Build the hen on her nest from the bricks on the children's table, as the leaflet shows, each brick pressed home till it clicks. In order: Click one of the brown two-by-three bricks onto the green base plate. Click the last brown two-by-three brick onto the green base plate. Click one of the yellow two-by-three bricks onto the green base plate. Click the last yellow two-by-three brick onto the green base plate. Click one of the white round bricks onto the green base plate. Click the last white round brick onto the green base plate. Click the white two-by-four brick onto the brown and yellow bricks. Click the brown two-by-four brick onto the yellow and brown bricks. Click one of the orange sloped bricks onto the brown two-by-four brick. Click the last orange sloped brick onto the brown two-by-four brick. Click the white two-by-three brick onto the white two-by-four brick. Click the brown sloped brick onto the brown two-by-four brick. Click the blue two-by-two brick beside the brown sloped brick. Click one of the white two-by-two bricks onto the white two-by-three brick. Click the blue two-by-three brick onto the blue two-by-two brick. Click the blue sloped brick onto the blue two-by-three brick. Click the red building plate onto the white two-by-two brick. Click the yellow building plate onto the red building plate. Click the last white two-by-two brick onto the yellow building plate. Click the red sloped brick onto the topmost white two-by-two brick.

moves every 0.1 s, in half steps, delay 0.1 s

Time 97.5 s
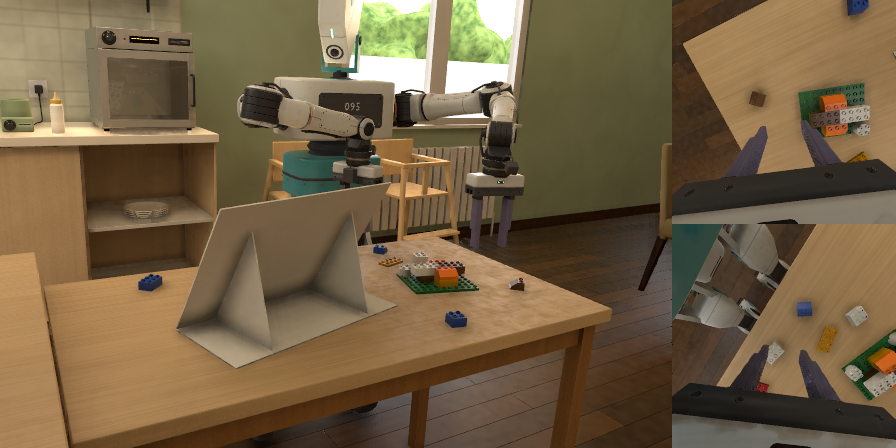C515 R514604619500600500573500431057e456523572 L601599585500600499403500474062e615515659

R471520492500562500500 L576486538
R477520494500548500500 L559490531
R486520495500532500500 L541492521
R492518497500518500500 L527494514
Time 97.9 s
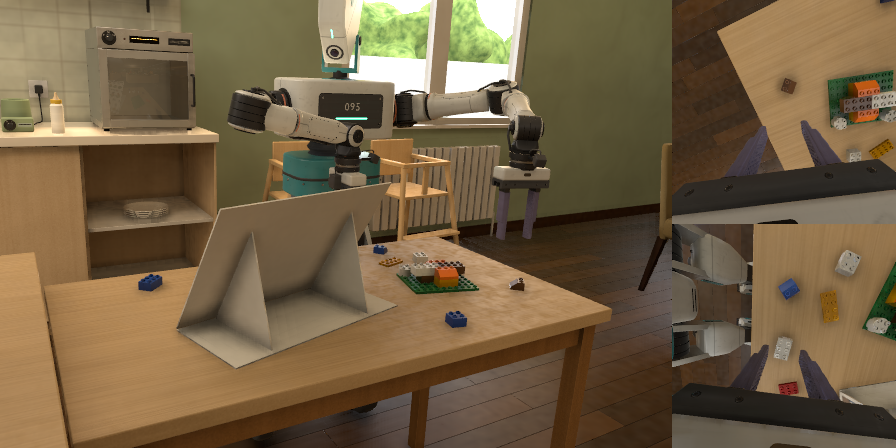C515 R508609617500600500537500407057e451526571 L616596593500600500403500474062e620514668

R496510499 L513498506
R500504500
hold
R500500500
